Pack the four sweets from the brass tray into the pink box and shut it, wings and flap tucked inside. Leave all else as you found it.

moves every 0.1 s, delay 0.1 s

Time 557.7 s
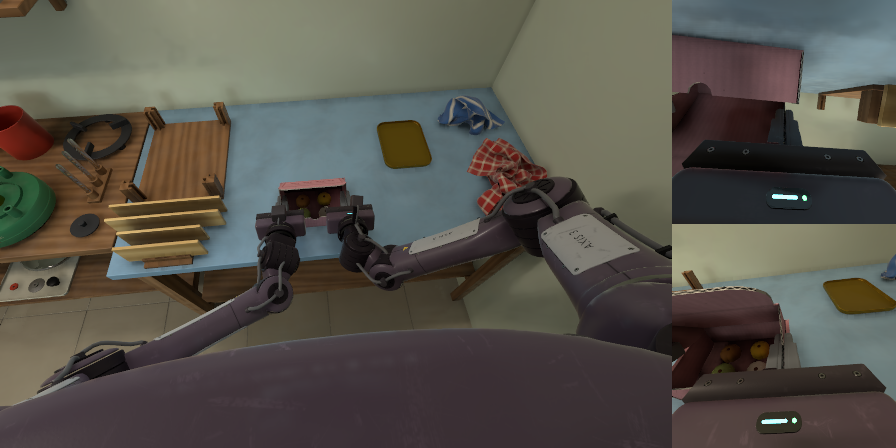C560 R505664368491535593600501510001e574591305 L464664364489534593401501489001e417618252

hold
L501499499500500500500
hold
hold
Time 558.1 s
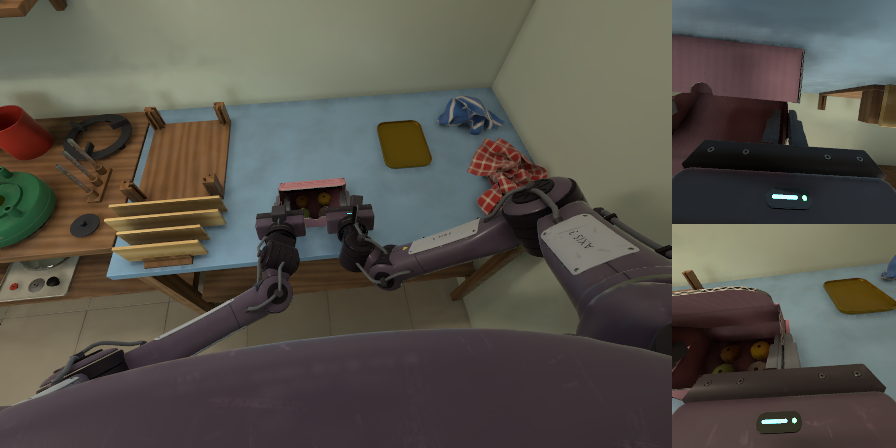C560 R505664368490535593600501510001e574591305 L465664364490534593401501489016e417618252

hold
L499499497
L500496489
L502491480499502501500
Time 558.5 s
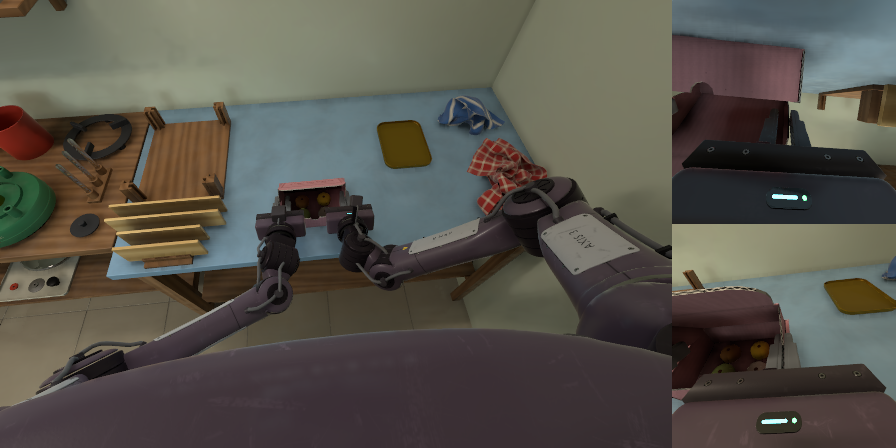C560 R505664368490535593599501510001e574591305 L465663362490534593401501489016e416618250

L503485472496506506500
L504482470494509509500
L503488482496507505500e489498485
L501496495e507508480
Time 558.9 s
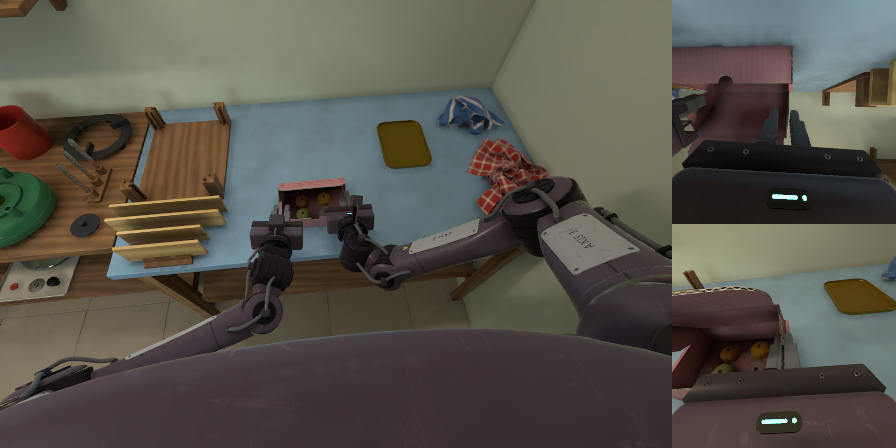C560 R505664369490534593599501510001e574591305 L466657352496540592400492499016e408615244

Le517512478
Le521511477
Le523510477
Le524509478
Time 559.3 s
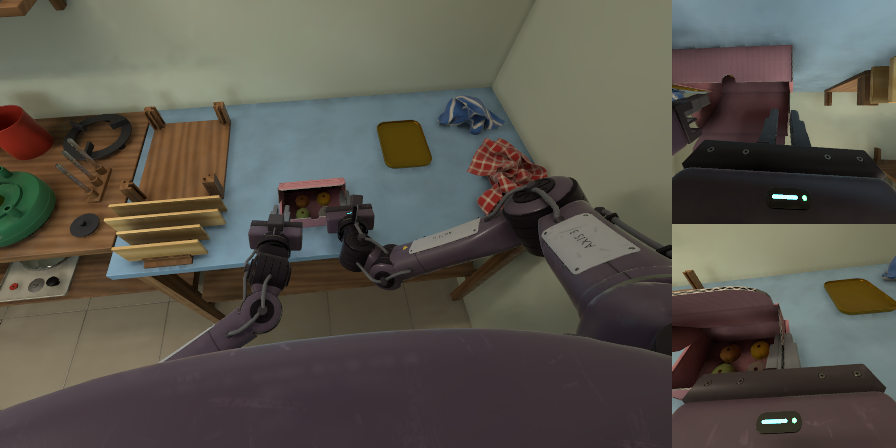C560 R505664368490535593599501510001e574591305 L466657352496540592400492500016e416620233

Le526508479
Le528507480
L500495495497504504518e516503483
L502485487492512512500
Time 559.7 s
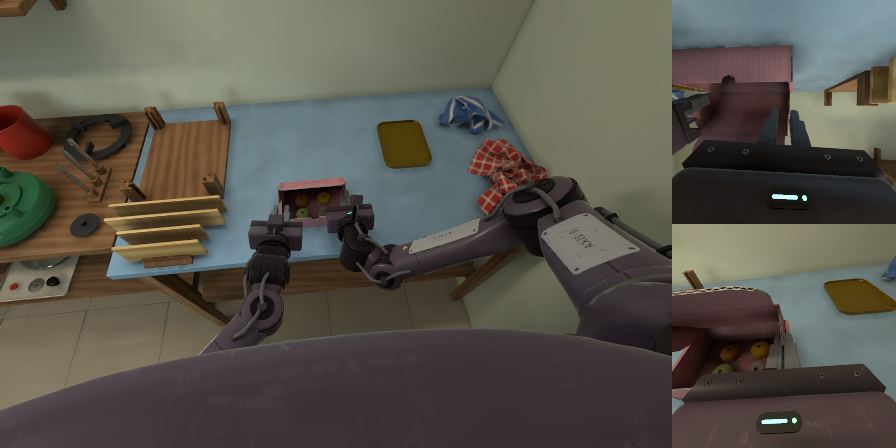C560 R505664369490534593599501510001e574591305 L466657352497541591400491501016e425622226

L503477482488518517500
L503476481486520519500
L506477486486521519500
L511478494485521519500
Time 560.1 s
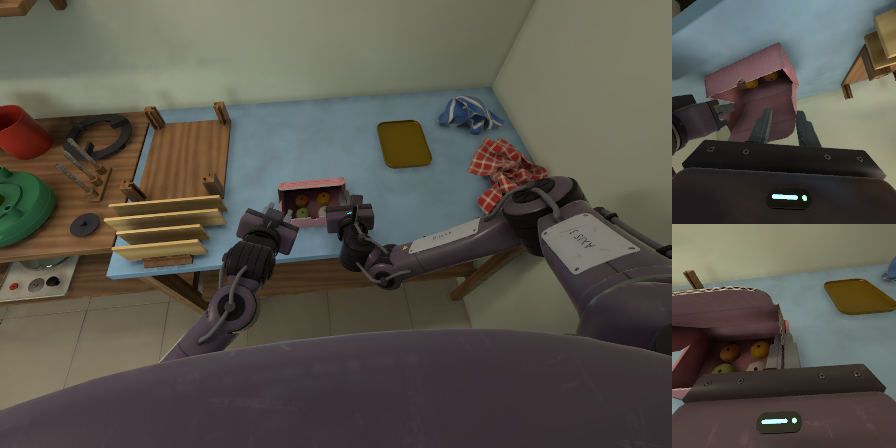C560 R505664369490534593599501510001e574591305 L468647345508557582410469530034e417620224

L514479503485520520500
L517479510486521520500
L518480515486521519500
L519480516485520519500
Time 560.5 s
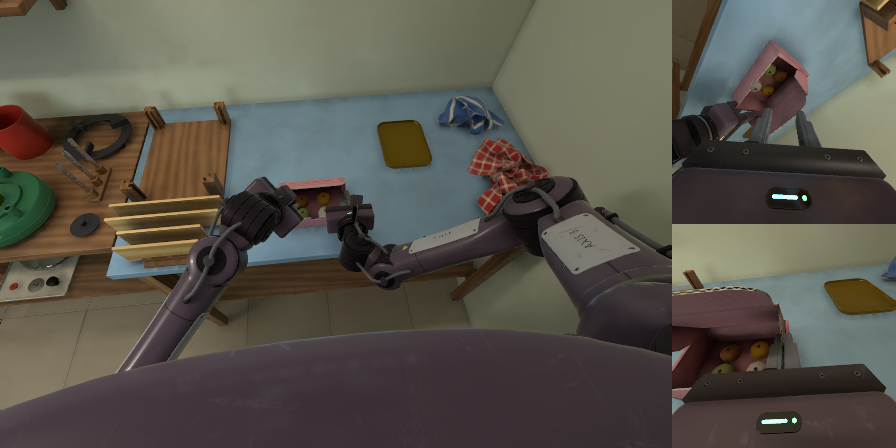C560 R505664368490535593599501510001e574591305 L475637348511578561441455567034e427623240

L520483517485520519500
L522487520486520518500
L523495522488518516500
L522505524491513513500
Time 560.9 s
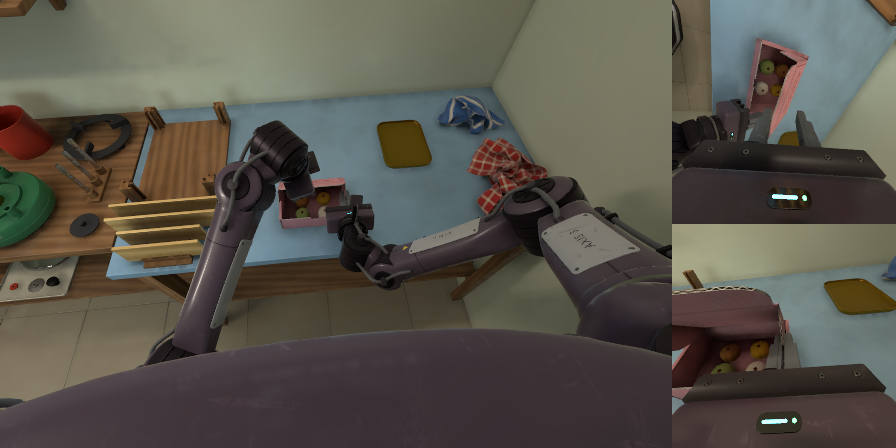C560 R505664368490535593599501510001e574591305 L484632357502591541477461589034e447619261

L519512520494509509500
L514515509496506506500
L509517499498504503500
L504519492
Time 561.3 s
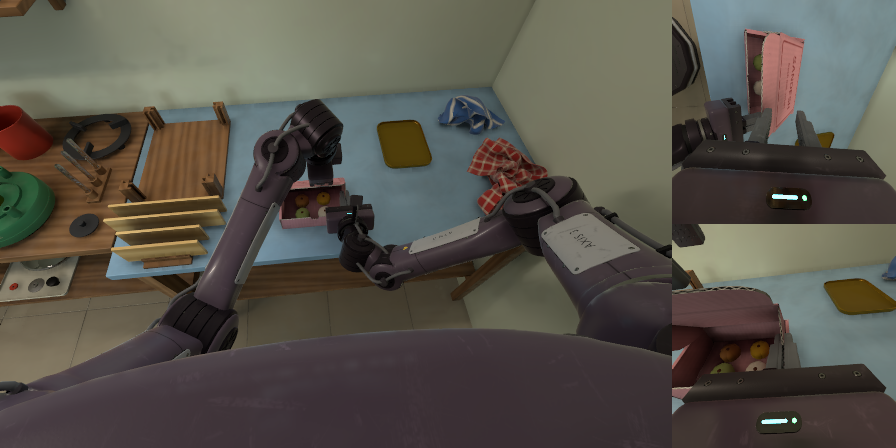C560 R505664368490535593599501510001e574591305 L491639363496594534491466594034e449614270

L501521491500500500500
L499524497
R499498499500500500500 L499523503
L498516507
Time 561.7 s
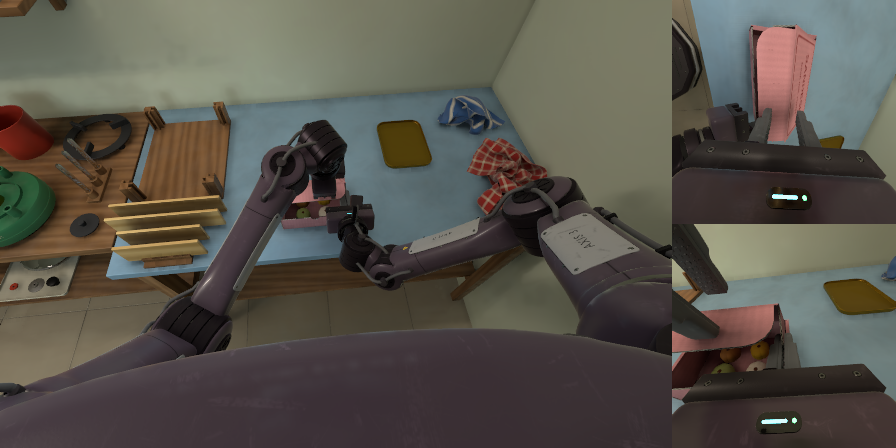C560 R505664369490534593599501510001e574591305 L491648362496594534491466594034e446615270

L498508505499500499500
L499500499497500499500
L500496494495499499500
L500495493494499499500
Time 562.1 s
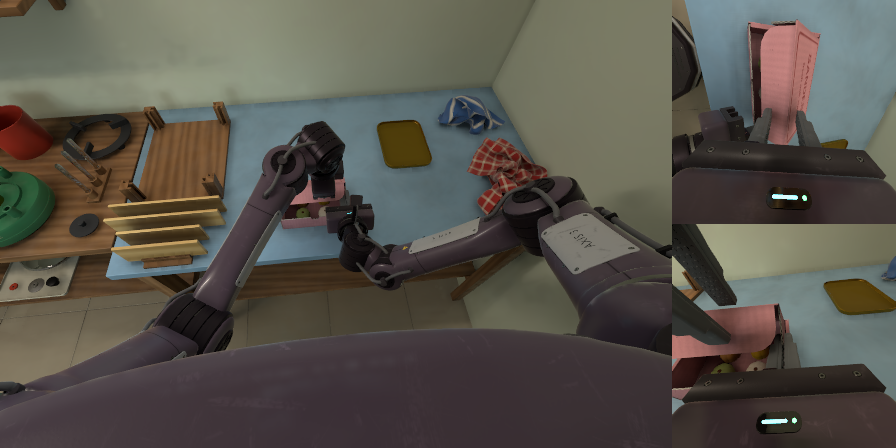C560 R505664368490535593599501510001e574591305 L491649362497596529491471595034e449615270

L500496495495500500500
L500498497497500500500
hold
L499499499
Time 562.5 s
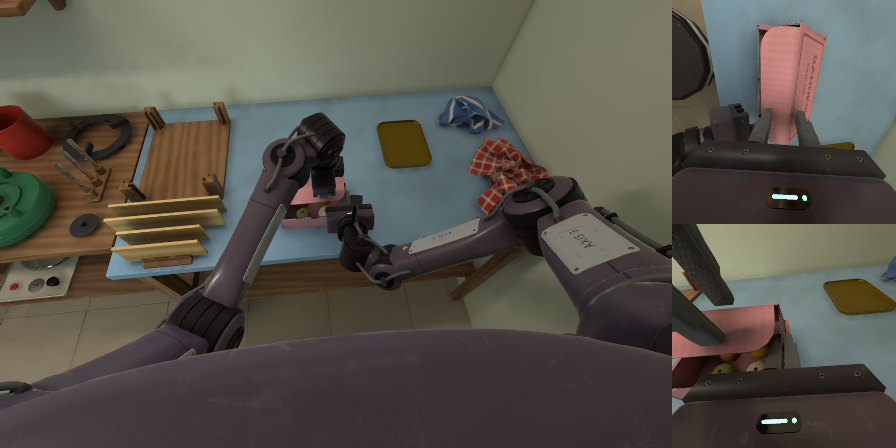C560 R505664368490535593599501510001e574591305 L491648361497597524490476597034e452614270

hold
hold
hold
L499499498
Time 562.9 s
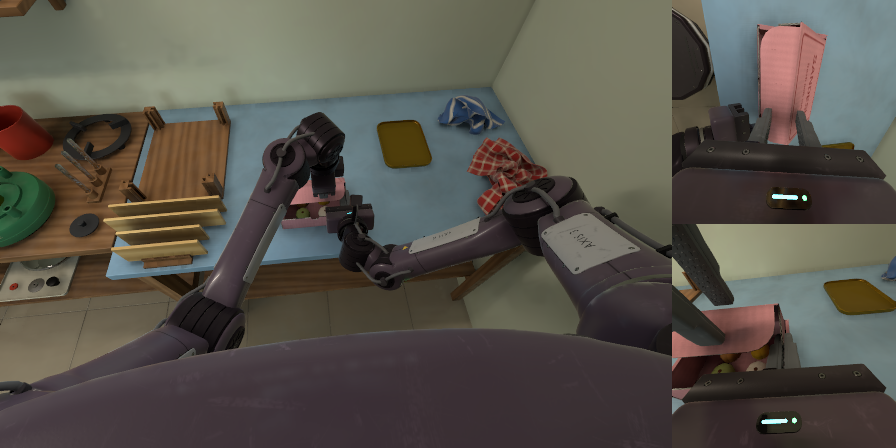C560 R505664368490535593599501510001e574591305 L491648361497597524490476597034e452614270

L498499498
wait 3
R500499498500500500515
hold
R499499499
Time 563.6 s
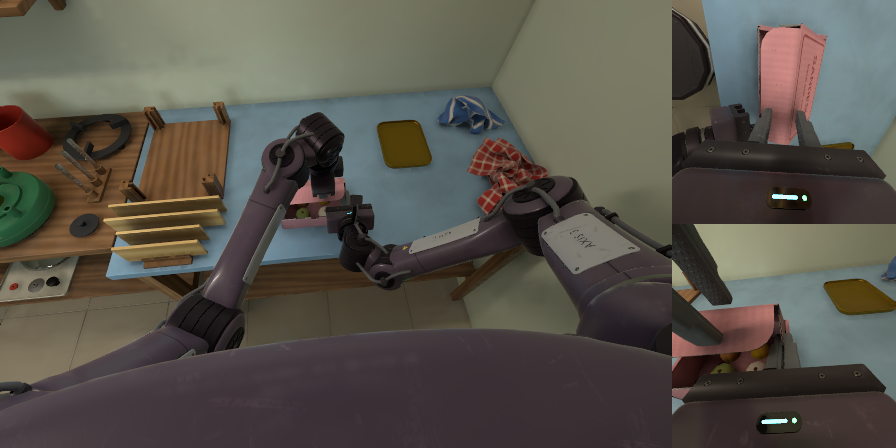C560 R505664368490535593599500510001e574591305 L491648361497597524490476597034e452614270

R499499499
hold
hold
R500498495
